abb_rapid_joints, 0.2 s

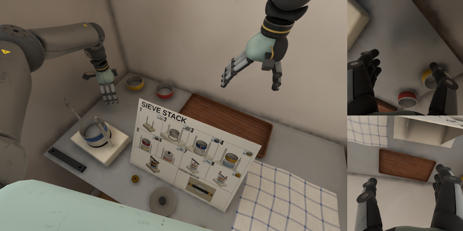R joints 135 17 -125 94 -69 41 71, 544 -118 362, 0 0 -100, 0 100 0, 126, tips 0 -75 145, 23 74 147, 0 74 147, -23 74 147. L joints 95 38 -127 49 -65 25 -50, 637 464 99, 0 0 -100, 91 42 0, 113, tips 0 66 145, 23 -64 146, 0 -64 146, -23 -64 147. Torso joints 751. Base. Camera 123 13 690, 59 15 -79, 24 -97 0
T_ROB_R: MoveAbsJ [134.6,17.4,-124.8,93.7,-68.7,40.7,70.9], vmax, fine, tool0;
T_ROB_R: g_MoveTo 126.1;
T_ROB_R: Set_thumb [0.0,-75.3,145.1];
T_ROB_R: Set_index [23.0,73.6,146.7];
T_ROB_R: Set_middle [0.0,73.6,146.7];
T_ROB_R: Set_ring [-23.0,73.6,146.7];
T_ROB_L: MoveAbsJ [95.3,37.9,-127.3,49.2,-65.3,25.0,-50.0], vmax, fine, tool0;
T_ROB_L: g_MoveTo 113.0;
T_ROB_L: Set_thumb [0.0,66.3,145.3];
T_ROB_L: Set_index [23.0,-64.1,146.4];
T_ROB_L: Set_middle [0.0,-64.4,146.3];
T_ROB_L: Set_ring [-23.0,-64.2,146.6];
Set_torso [750.9];
Set_base [0.0,0.0,0.0];

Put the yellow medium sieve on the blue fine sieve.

T_ROB_R: MoveAbsJ [134.3,16.9,-125.0,92.9,-68.6,41.0,70.6], vmax, fine, tool0;
T_ROB_L: MoveAbsJ [94.8,37.1,-127.7,47.7,-65.2,26.0,-50.4], vmax, fine, tool0;
T_ROB_L: g_MoveTo 112.7;
T_ROB_L: Set_thumb [0.0,66.5,144.9];
T_ROB_L: Set_index [23.0,-64.6,146.2];
T_ROB_L: Set_middle [0.0,-64.4,146.2];
T_ROB_L: Set_ring [-23.0,-64.7,146.4];
Set_base [21.9,37.2,-4.5];
